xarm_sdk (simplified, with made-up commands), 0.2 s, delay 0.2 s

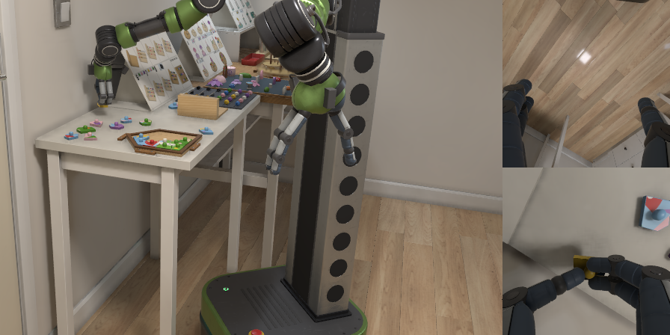R 499 -455 42, 1 -5 -100, -11 99 -5, 2, tips 0 -10 129, 12 9 130, -12 9 130. L 341 703 242, 0 0 -100, -100 0 0, 126, tips 0 75 145, 12 -74 147, -12 -74 147. Base. Camera 831 1563 589, -38 -86 -35, -92 38 6
right.set_servo_cartesian([498.8, -454.5, 42.1, -177.1, 0.1, -173.9])
right.set_gripper_position(15)
right.move_thumb(0.0, -10.3, 128.7)
right.move_index(11.5, 9.3, 130.2)
right.move_middle(-11.5, 8.9, 130.2)
left.set_servo_cartesian([340.8, 702.7, 241.6, 179.9, -0.1, -90.0])
left.set_gripper_position(850)
left.move_thumb(0.0, 75.2, 145.4)
left.move_index(11.5, -74.1, 146.5)
left.move_middle(-11.5, -74.1, 146.5)
base.move(0.0, 0.0, 0.0)

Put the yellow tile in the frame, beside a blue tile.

right.set_servo_cartesian([476.1, -358.9, 58.6, -176.9, 0.3, -202.1])
right.set_gripper_position(2)
right.move_thumb(0.0, -9.5, 128.3)
right.move_index(11.5, 8.0, 129.9)
right.move_middle(-11.5, 8.5, 129.9)
left.set_servo_cartesian([340.9, 703.1, 241.2, 179.9, -0.1, -90.0])
